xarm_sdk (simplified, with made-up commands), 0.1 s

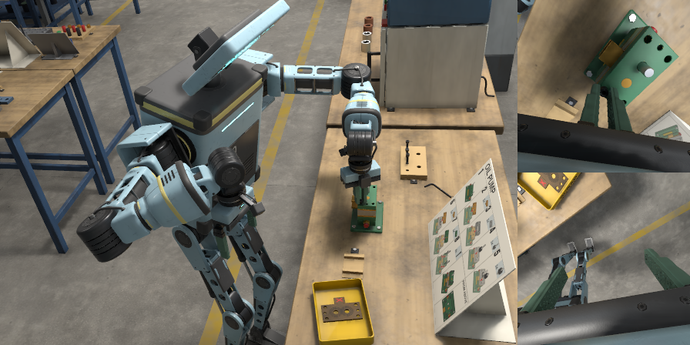R 339 -360 321, 0 0 -100, 0 -100 0, 110. L 451 116 115, 0 1 -100, 71 70 1, 12. Base. Camera 956 -1090 1196, -48 65 -59, 85 52 -11
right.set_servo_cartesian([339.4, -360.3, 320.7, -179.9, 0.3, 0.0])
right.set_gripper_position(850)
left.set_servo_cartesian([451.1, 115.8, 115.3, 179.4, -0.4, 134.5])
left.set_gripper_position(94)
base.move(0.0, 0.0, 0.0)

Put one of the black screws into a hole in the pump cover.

right.set_servo_cartesian([339.9, -359.8, 320.6, -179.9, 0.3, 0.0])
left.set_servo_cartesian([451.7, 117.3, 113.4, 179.3, -0.9, 137.5])
left.set_gripper_position(171)
